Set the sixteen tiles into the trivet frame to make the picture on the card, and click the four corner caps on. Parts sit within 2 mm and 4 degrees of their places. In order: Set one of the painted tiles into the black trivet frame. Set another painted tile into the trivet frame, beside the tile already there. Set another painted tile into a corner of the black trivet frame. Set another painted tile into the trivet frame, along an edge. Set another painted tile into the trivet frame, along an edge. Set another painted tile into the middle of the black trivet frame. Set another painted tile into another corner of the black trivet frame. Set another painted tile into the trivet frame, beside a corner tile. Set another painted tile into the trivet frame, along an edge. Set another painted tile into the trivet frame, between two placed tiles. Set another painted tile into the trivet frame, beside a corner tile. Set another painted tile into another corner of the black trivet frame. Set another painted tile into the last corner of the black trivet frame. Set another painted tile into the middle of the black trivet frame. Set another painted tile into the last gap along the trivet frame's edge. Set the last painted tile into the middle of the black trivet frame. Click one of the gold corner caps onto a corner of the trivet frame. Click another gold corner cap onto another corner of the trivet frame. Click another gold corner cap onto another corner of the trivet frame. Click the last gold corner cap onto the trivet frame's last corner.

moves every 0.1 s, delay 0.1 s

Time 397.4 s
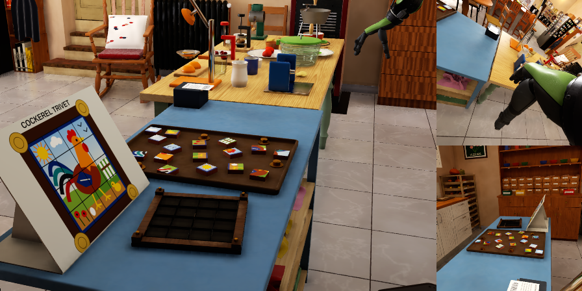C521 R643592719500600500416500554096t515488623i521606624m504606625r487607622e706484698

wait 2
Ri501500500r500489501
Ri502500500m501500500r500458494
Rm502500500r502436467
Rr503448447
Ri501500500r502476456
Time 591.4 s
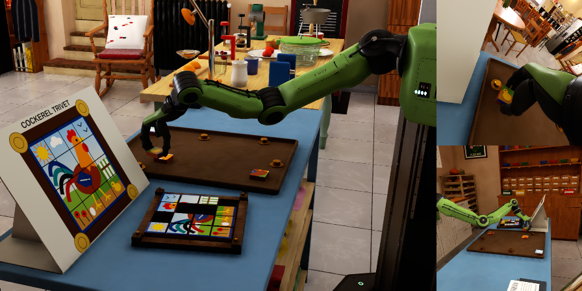C521 R458633576501600500418501558040t515518624i524573625m506573625r490542556e538608601

R501499500500500501500 B458498568
B455497573
R500500500 B454497576
R501500499 B455497574
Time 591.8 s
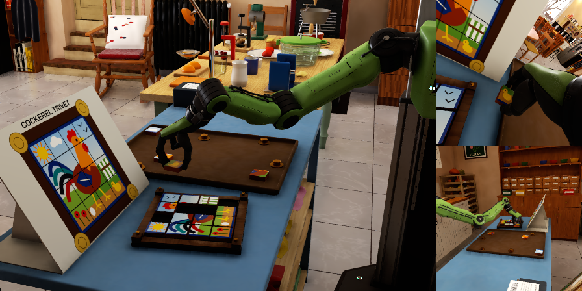C521 R474633552500600500408500540040t515518624i524573625m506573625r490542556e548608592

B458497570
B462498563
B468498553
R499500500 B475499541
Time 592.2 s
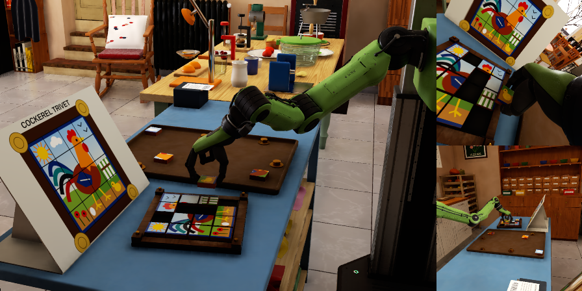C521 R494633531500600499402500522040t515518624i524573625m506573625r490542556e559608584

R499500499 B483499528
R498500500 B492499513
R498500500
hold
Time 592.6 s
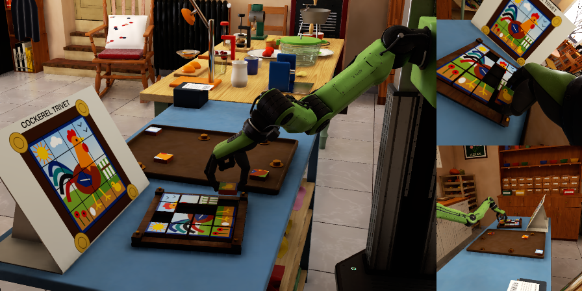C521 R506633522500600500401500511040t515518624i524573625m506573625r490542556e565608582

hold
hold
R502502499 B500500500
R502506497499500501500
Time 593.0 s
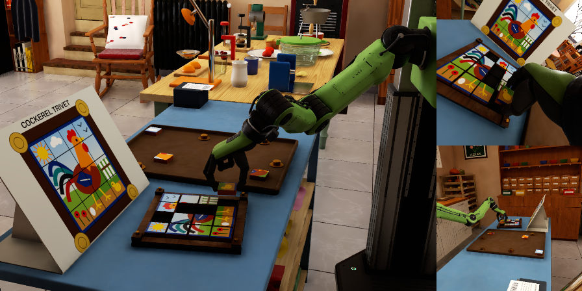C521 R506633522500600500401500512040t515518624i524573625m506573625r490542556e564608582

R502510497
R501510499
R501509500
R500508500500500500500
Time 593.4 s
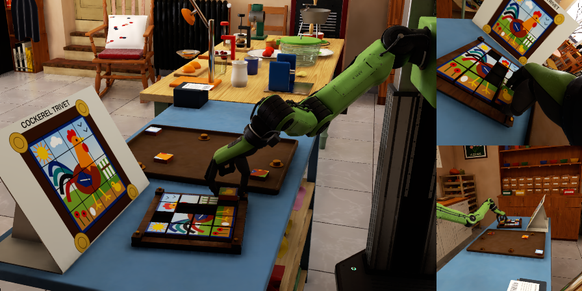C521 R506637521499600499401499511040t515518624i524573625m506573625r490542556e565610583

R500507499
R500504499
hold
R501500500
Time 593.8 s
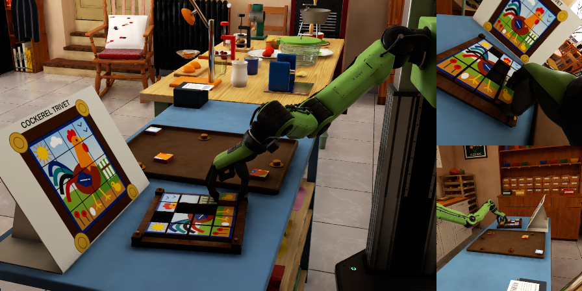C521 R506639521499600499401499511040t515518624i524573625m506573625r490542556e566610583

hold
R500500500
R500500500t501509499i499495499m501496499r500501500
Rt500503500i500498500m500499500r500501500
R500501500t500499500i500501500m500501500r500499500
Rt500498500i500502500m499503500r500499500
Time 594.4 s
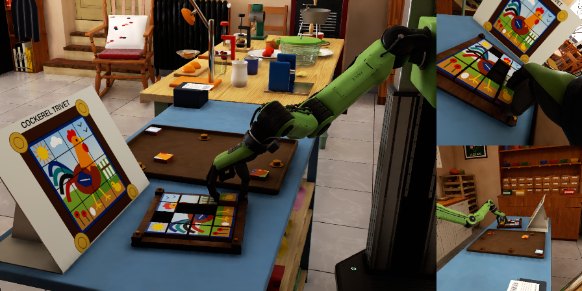C521 R506640521499600499401499511041t515517624i524573625m506573625r490543556e566611583

Rt500497500i500504500m500504500
R500499500t500497500i500505500m500505500
R500496500t500496500i500509500m500509500r500499504
R500485499m500508500r500498506
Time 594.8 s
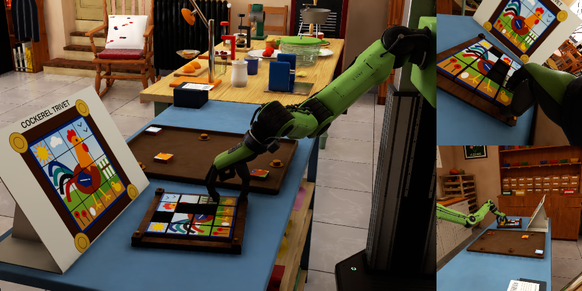C521 R506640522499600499401499511048t515514624i524577625m506577625r490542556e566611583

R500474498500499500500i500503500m500504500r500499508
R498478490500493500500r500499506
R496490480501487500500m500499500
R496503474501484499500r500500502
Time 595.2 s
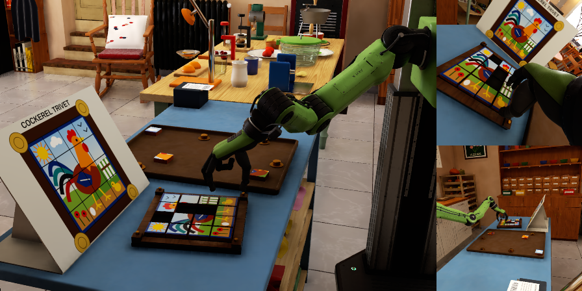C521 R506632519499600499400499505056t515512624i524582625m506583625r490540565e565607581

R497507475501484500500
R499506484501490500500
R499502494500496500500
hold
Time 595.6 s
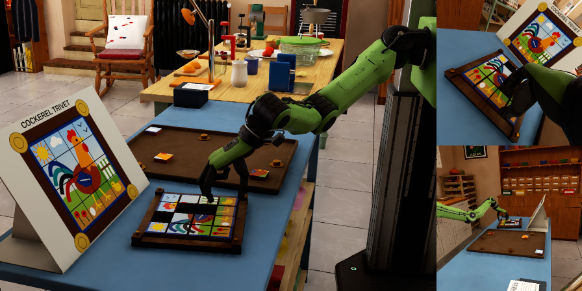C521 R504634511500600501401500487056t515511624i524582625m506582625r490540566e567605575

hold
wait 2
B501500497
B503500487
B507500472
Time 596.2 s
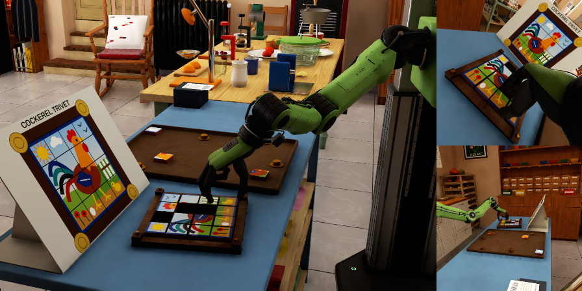C521 R504634511500600500401500487056t515511624i524582625m506582625r490540566e567605575

R499500501 B511500457
B514499445
R499500501500500500500 B516499435
B517499429
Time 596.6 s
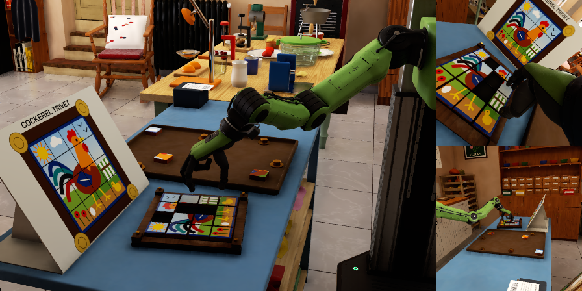C521 R490634527500600500400500498056t515511624i524582625m506582625r490540566e560605584

B518499427
B518499426
R500500500 B517499429
B516499436
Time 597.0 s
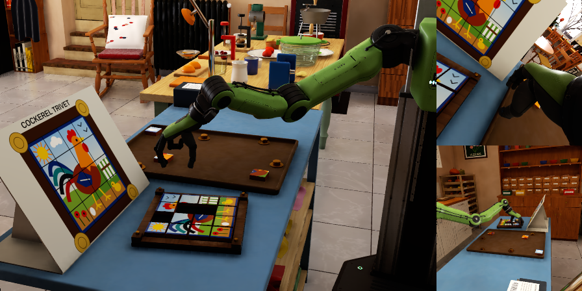C521 R471634562500600500402500520056t515511624i524582625m506582625r490540566e551605602

B514499445
B511499457
R501499499 B507500470
R501499499 B503500485
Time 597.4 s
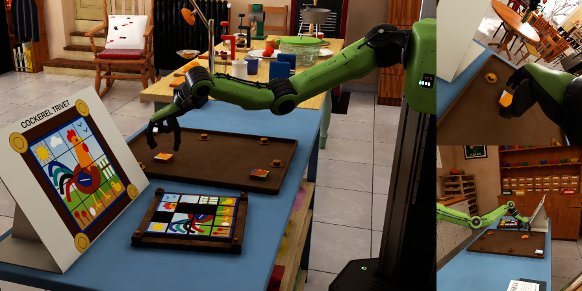C521 R461634591500600500407500536056t515511624i524582625m506582625r490540566e547604617

R502499498
hold
hold
hold
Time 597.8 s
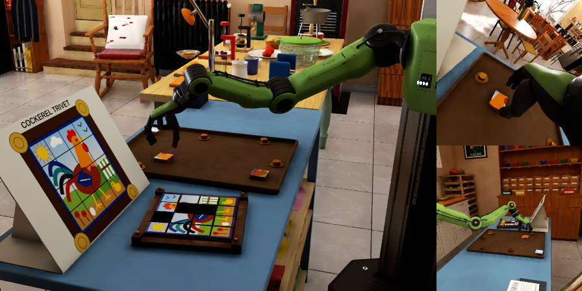C521 R460633595500600500408500538056t515511624i524582625m506582625r490540566e547605619

R499508498500499500500
R499516497
R499520497500499500500
R499519499
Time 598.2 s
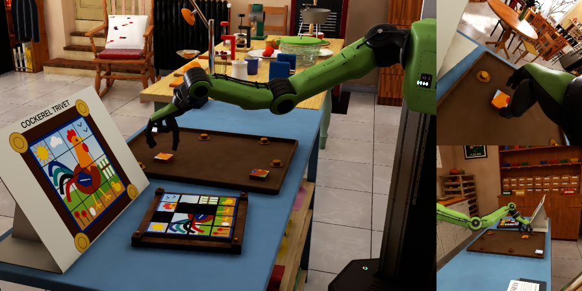C521 R460636594500600500407500537056t515511624i524582625m506582625r490540566e547605619

R500516500
R500511500
R500505499
R500502499500500500500
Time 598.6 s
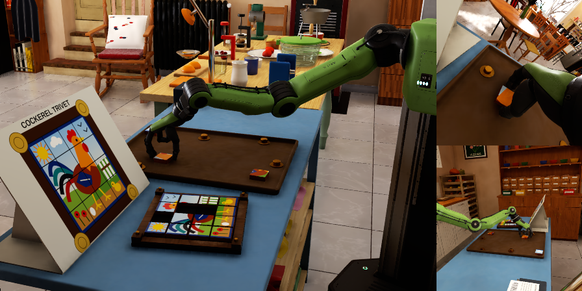C521 R460644594500600500407500537056t515511624i524582625m506582625r490540566e548607619

hold
hold
Rt500504500i500496500m500496500
Rt500505500i500495500m500495500
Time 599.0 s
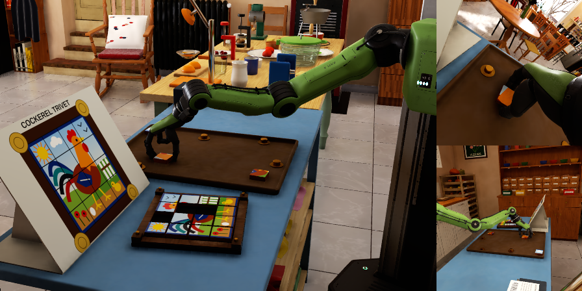C521 R459644594500600500407500537056t515511624i524582625m506582625r490540566e548608619

Rt500505500i500495500
Rt500504500i500495500m500496500
Rt500504500i500495500m500496500
Rt500504500i500495500m500496500
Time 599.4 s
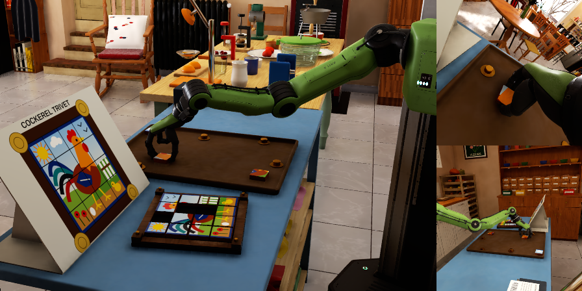C521 R459644594500600500407500537044t515517624i524575625m506577625r490540566e548608619

Rt500499500i499500500m500496500
Ri500501500m500496500
Rt500504500i500498500m500499500
Rt500510498i500495499m500499499r500500498
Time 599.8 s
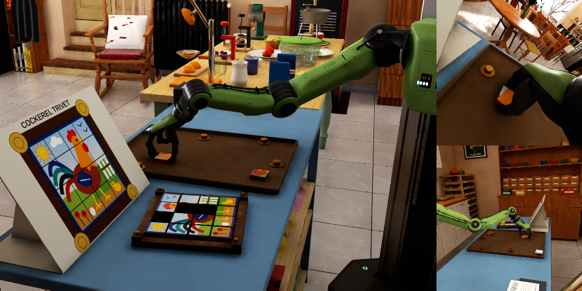C521 R459644594500600500407500537043t515516624i523575625m506573625r490540566e548608619

Rt501515498i499493499m500497499r500500497
Rt501512498
Ri499493499m500494499r500500497
Rr500500497
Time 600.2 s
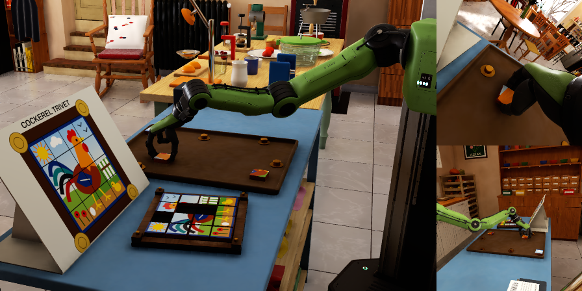C521 R459644594500600500407500537040t515519624i524574625m506574625r490540563e548608619

R500496500
R500478500r500500497
R499462502500501500500
R498468515500506500500
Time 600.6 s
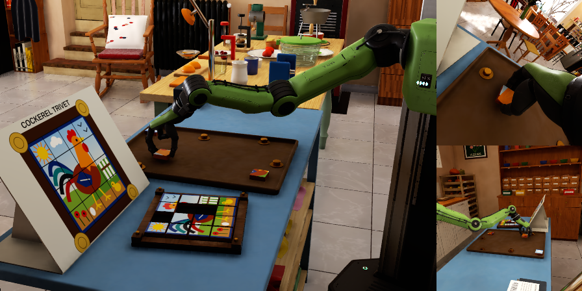C521 R459638594500600500407500537040t515519624i524573625m506573625r490540559e548607619

R497485529500510500500t501512498r500501498
R495498537500513500500
R496502536500513500500
R498501522501508500500r500501499
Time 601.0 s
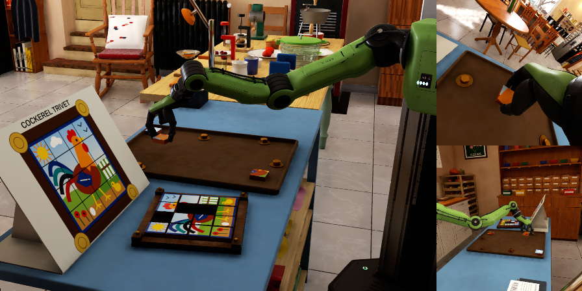C521 R458632604500600500412500548040t515519624i524573625m506573625r490541557e545602623

hold
R501499501
Rr500501499
B500500501
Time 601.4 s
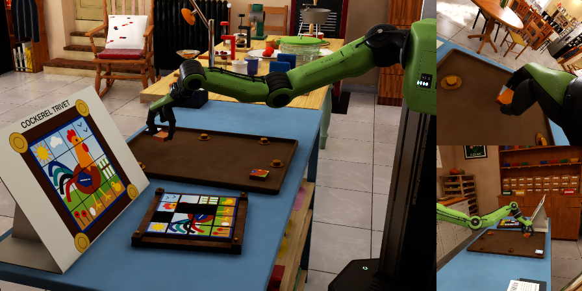C521 R457633610500600500416500554040t515519624i524573625m506573625r490542557e545602625

R500500500 B500500508
B501500522
R501500498 B502500538
R501500497500500500500 B503500552
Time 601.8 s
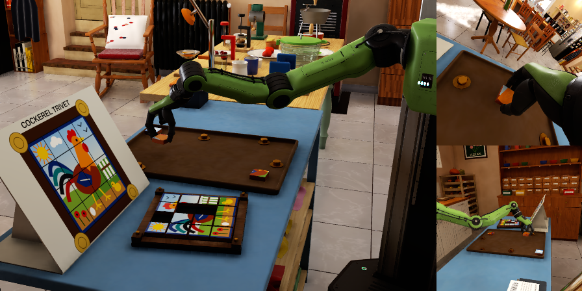C521 R457633605500600500415500552040t515519624i524573625m506573625r490543556e545602622

R501500497 B503500562
B503500569
R501499499 B503500573
B503500572
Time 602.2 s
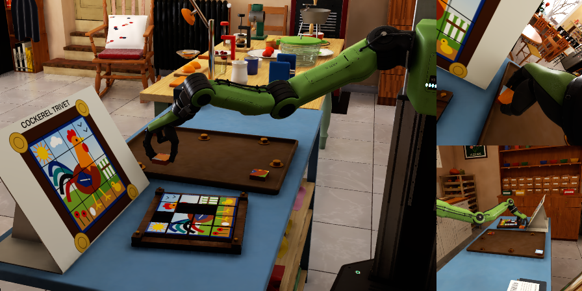C521 R463633561500600500406500534040t515519624i524573625m506573625r490543556e544602600

B503500568
B503500560
R500499501 B502500550
B501500536
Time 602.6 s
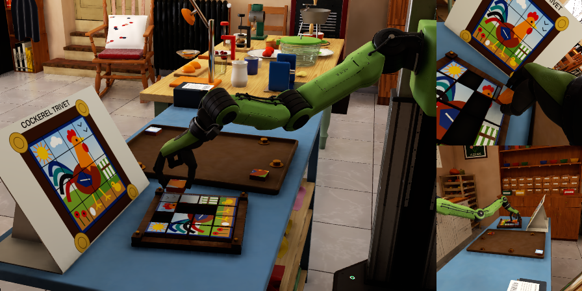C521 R476633522500600500401500515040t515519624i524573625m506573625r490543556e549602574

R499499501 B501500520
hold
R498500502
R499500501
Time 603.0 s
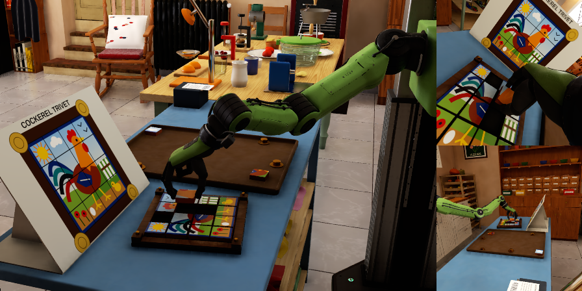C521 R481633512500600500400500510040t515519624i524573625m506573625r490543556e552602566

hold
hold
hold
R501503500500500501500
R501506500
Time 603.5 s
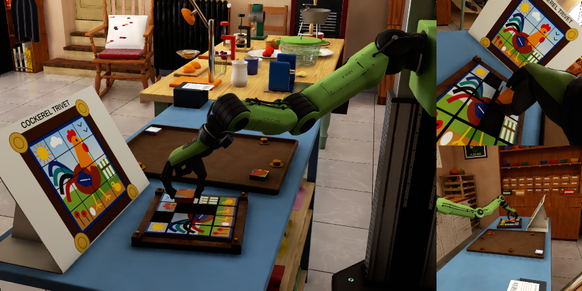C521 R481633512500600500401500510040t515519624i524573625m506573625r490543556e552602566

R501509500500500501500
R501510500
R501511500
R500509500t500511498m500495498
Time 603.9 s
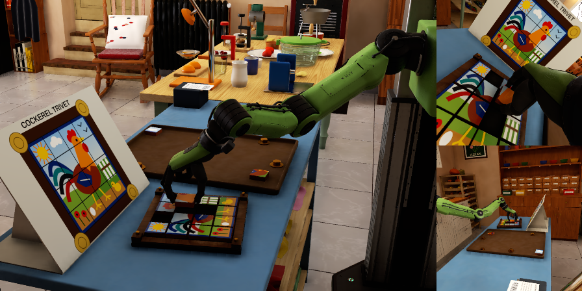C521 R481636512499600500401499510040t515519624i524573625m506573625r490543556e552604567

R500507500
R500504500
R501502500
hold
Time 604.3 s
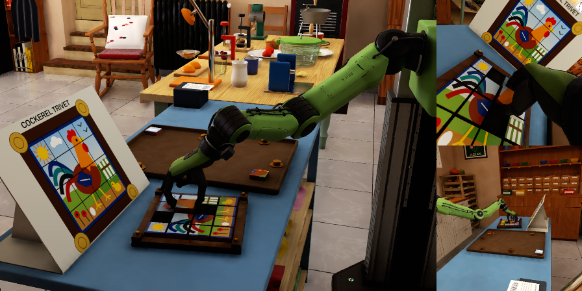C521 R481640512499600500401499510040t515518624i524573625m506573625r490543556e553605567

hold
hold
R500501499t500506499i500497499m500497499
Rt500499500i500499500m500499500
R500502500500500500500t500499500i500502500m500502500
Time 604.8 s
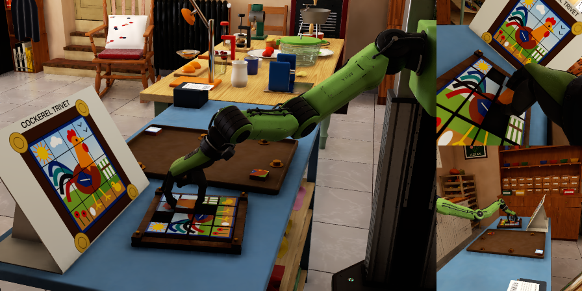C521 R481640513498600500401498510040t515518624i524573625m506573625r490543556e553605567

R500501500t500498500i500503500m500503500
R500500500t500497500i500505500m500505500
R500496499t500495500i500509500m500506500r500499502
R500485499i500509500m500505500r500498506
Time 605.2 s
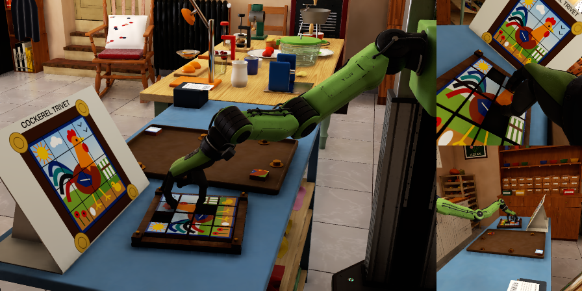C521 R481640512498600500401498510045t514515624i523575625m506576625r490543556e553605567

R500475500i500505500r500498508
R500480500t501499500i500501500r500498506
R500492500i500499500r500499504
R499499500500500500500r500500503
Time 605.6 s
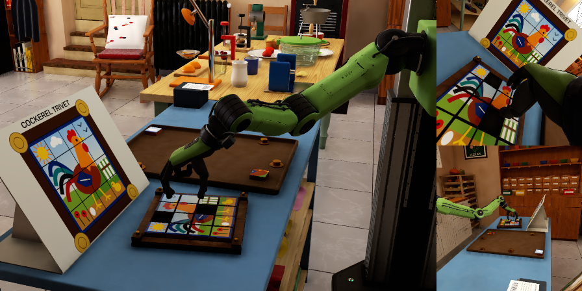C521 R481633512498600500401499510056t515511624i524583625m506581625r490541563e552603567

Rr500500502
hold
B500500495
B501500486
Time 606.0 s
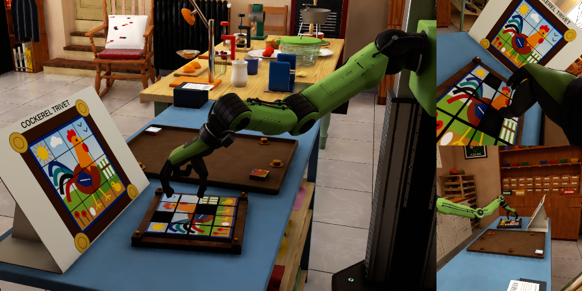C521 R481632512499600500401499510055t515511624i524582625m506581625r490540566e552602567

B503500475
B504500465
R499500501 B504500455
B505500446
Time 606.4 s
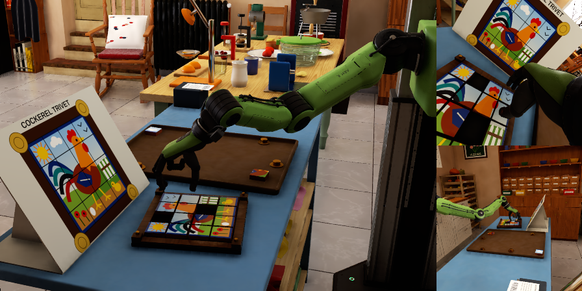C521 R475632523498600500401498516055t515511624i524582625m506581625r490540566e549603573

B506500439
B506500433
R500500500 B506500427
B507499422
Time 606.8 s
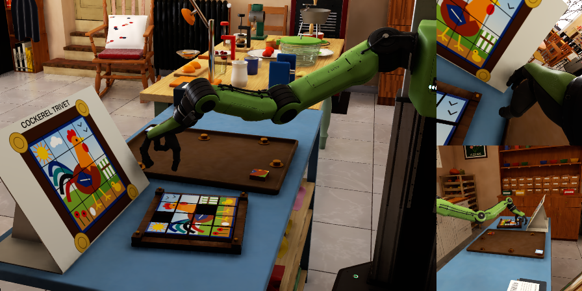C521 R462632556498600500406498533055t515511624i524582625m506581625r490540566e543602592

B508499419
B508499418
R500500500500500500500 B507499418
B507499419
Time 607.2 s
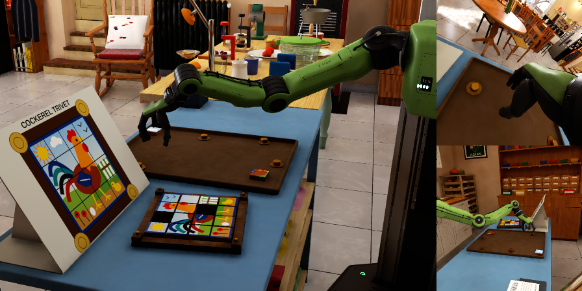C521 R454632597499600501415498552055t515511624i524582625m506581625r490540566e541602618

B507499421
B507499425
B507499430
B506500437
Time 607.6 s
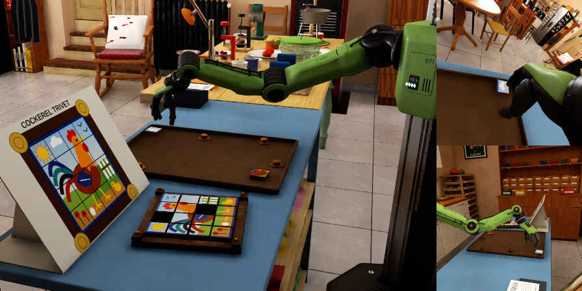C521 R457632650499600501431499573055t515511624i524582625m506581625r490540566e546602644

R501500499 B505500444
B504500451
R501499499 B504500460
R500499499 B503500470
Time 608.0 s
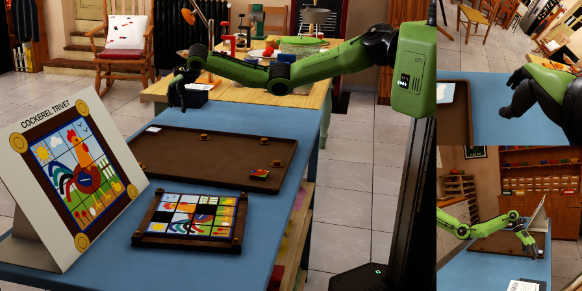C521 R466632682499600501445499583055t515511624i524582625m506581625r490540566e553602662

R500500498 B502500481
R500500498 B501500491
R500500498
hold
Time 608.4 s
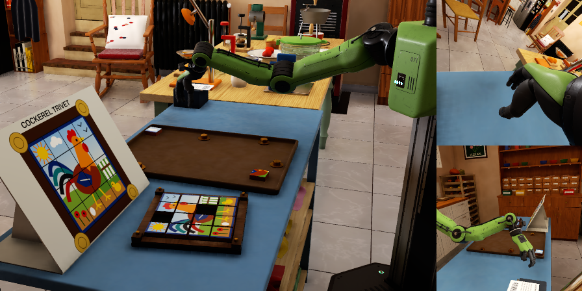C521 R470632694499600501450499587055t515511624i524582625m506581625r490540566e556603668

hold
hold
R493497489499495500500
R485495477498489500500
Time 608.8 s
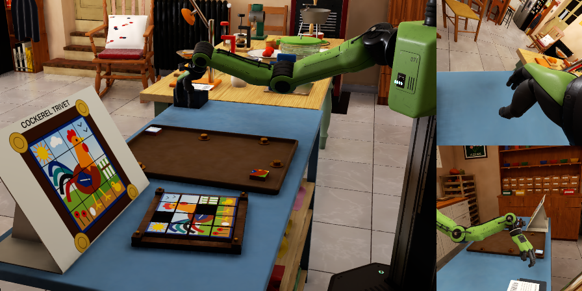C521 R470633693499600501450499587055t515511624i524582625m506581625r490540566e556603668

R478495465498484499500
R475496458498481499500
R474498454499479499500
R475500453500478500500
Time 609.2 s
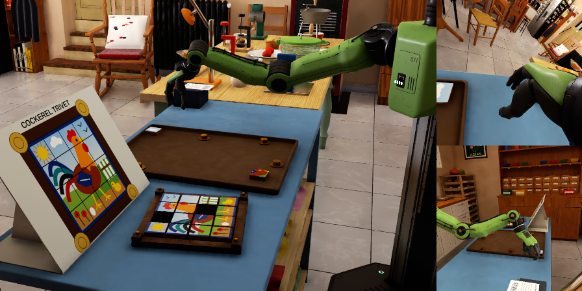C521 R463631683500600498436501576055t515511624i524582625m506581625r490540566e551600660

R476502453500478501500
R477504453501479501500
R481506459501482501500
R487506468501487501500
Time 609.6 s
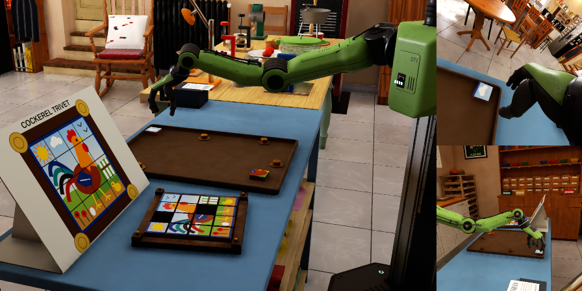C521 R452632661501600499413502549055t515511624i524582625m506581625r490540566e546596648

R493504483501493501500
R497501494
hold
hold
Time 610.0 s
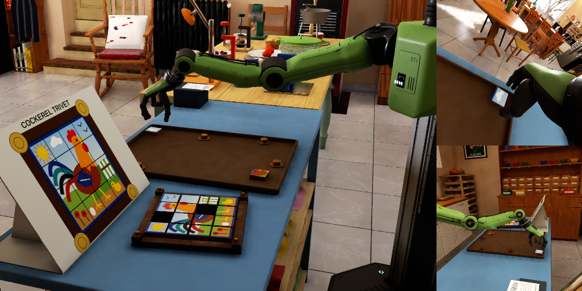C521 R448633652500600500407500537055t515511624i524582625m506581625r490540566e544594644

R500500499500500500500
R500501499
R499506498
R499512497500499500500
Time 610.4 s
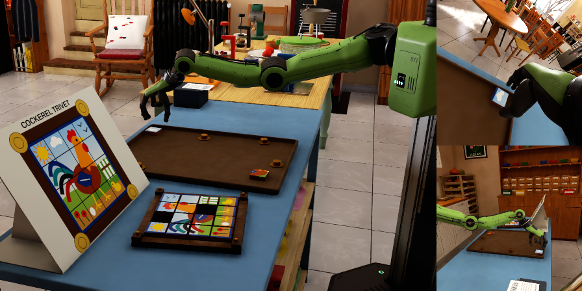C521 R448634652500600500407500537055t515511624i524582625m506581625r490540566e544594643

R499515497
R499515498500499500500
R500512499
R500508499
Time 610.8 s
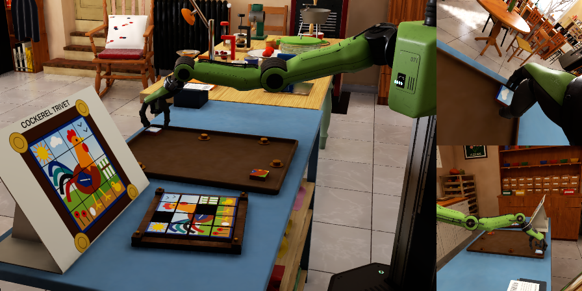C521 R448640651500600500407500536055t515511624i524582625m506581625r490540566e544594643

hold
R500501500
hold
Rm500501501
hold
R500502500
R500503500
R501503499m500502501
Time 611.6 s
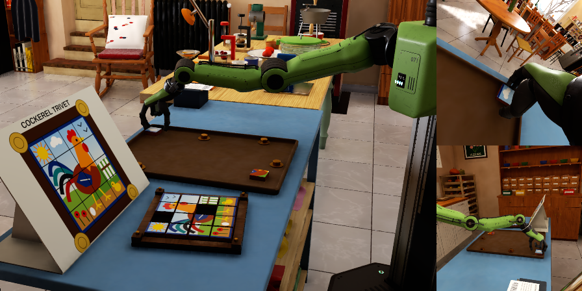C521 R448641651500600500407500536055t515511624i523582625m506581625r490540566e545595642

R503503498500501499500
R506503497500502499500
R508504496500502499500
R509504495500502499500
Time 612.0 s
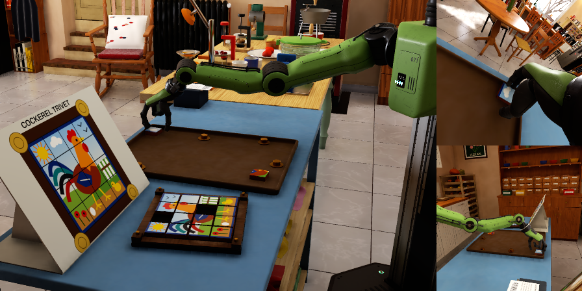C521 R449641650499600500407499538057t515511624i523582625m506585626r490540566e546598643

R510504495500502499500m500497500
R510504495
R508503496500501498500m501496500
R504502497m500495500
